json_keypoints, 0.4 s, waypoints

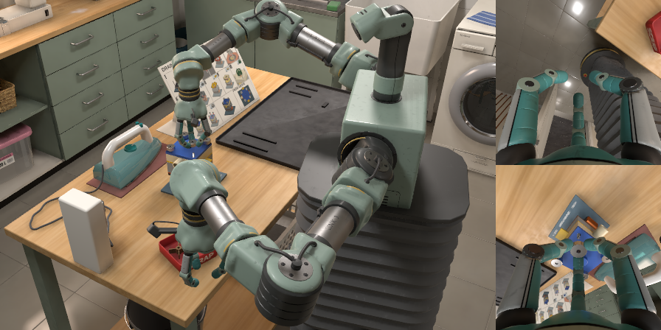R 558 -116 193, 0 0 -100, 100 -2 0, 20, tips 0 -18 146, 15 9 146, -16 9 146. L 336 403 225, 0 0 -100, 71 -70 0, 37, tips 0 27 146, 23 -13 146, -23 -13 146. Base. Camera 14 1153 1060, 23 -79 -57, -96 -28 0
{"right": {"points": [557.7, -116.3, 313.0, 538.1, -115.7, 193.0, 577.8, -116.5, 193.1], "thumb": [0.0, -17.5, 145.7], "index": [15.2, 9.1, 146.0], "middle": [-15.8, 9.2, 145.8]}, "left": {"points": [336.0, 402.7, 344.8, 356.4, 382.8, 224.8, 315.3, 423.0, 224.9], "thumb": [0.0, 26.9, 146.2], "index": [23.0, -13.1, 146.3], "middle": [-23.3, -13.3, 146.5]}, "base": [0.0, 0.0, 0.000]}

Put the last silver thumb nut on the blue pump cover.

{"right": {"points": [558.5, -115.7, 306.4, 546.6, -115.6, 186.3, 571.2, -115.8, 186.4], "thumb": [0.0, -8.4, 142.6], "index": [3.1, 2.1, 140.0], "middle": [-2.8, 3.1, 139.8]}, "left": {"points": [336.1, 402.6, 344.7, 356.5, 382.9, 224.7, 315.5, 423.1, 224.8], "thumb": [0.0, 26.3, 146.2], "index": [23.0, -13.2, 146.2], "middle": [-23.3, -12.7, 146.4]}, "base": [0.0, -0.1, 0.000]}
